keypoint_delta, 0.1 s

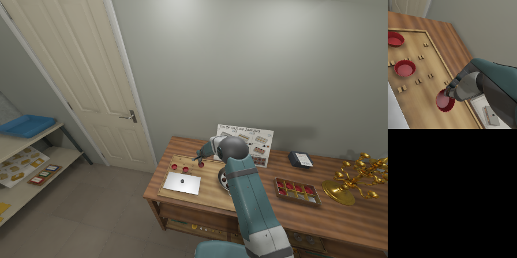R 46 809 610, 2 99 -11, -21 12 97, 0, tips 15 39 125, 17 50 125, 6 44 69. Base. Camera 890, 0 63 78, 100 0 0

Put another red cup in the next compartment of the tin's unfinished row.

R547469483495501500497501509t501508498i500497499m500500497 B500500500
